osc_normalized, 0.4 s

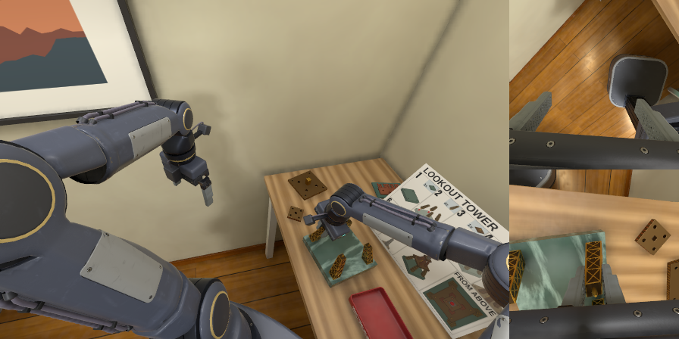R 496 94 108, 12 14 -98, 54 82 18, 20. L 263 410 328, 0 0 -100, 0 -100 0, 110. Base. Camera 39 48 800, 58 41 -71, 58 -82 0

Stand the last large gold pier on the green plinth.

[0.000, 0.001, -0.064, 0.000, 0.000, 0.000, 1.00, 0.000, -0.002, 0.001, 0.000, 0.000, 0.000, -1.00, 0.000, 0.000, 0.000]
